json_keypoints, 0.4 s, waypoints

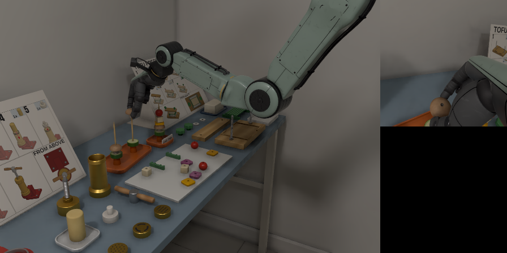R 768 -102 165, 24 27 -93, 75 -67 0, 22, tips 19 27 149, 20 82 150, 8 54 76, -13 52 67. Camera 38 876 577, 43 -83 -36, -89 -46 0
{"arm": {"points": [739.5, -134.7, 276.5, 752.7, -88.5, 164.6, 783.8, -116.2, 164.6], "thumb": [19.5, 27.2, 148.7], "index": [20.2, 82.1, 149.9], "middle": [8.0, 53.7, 75.7], "ring": [-13.4, 52.0, 67.4]}}

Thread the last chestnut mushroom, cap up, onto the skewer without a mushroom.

{"arm": {"points": [739.7, -134.5, 229.3, 758.8, -93.5, 117.4, 778.5, -111.1, 117.4], "thumb": [20.2, 34.4, 147.1], "index": [21.2, 74.7, 148.6], "middle": [8.0, 53.2, 76.4], "ring": [-13.4, 52.1, 67.4]}}
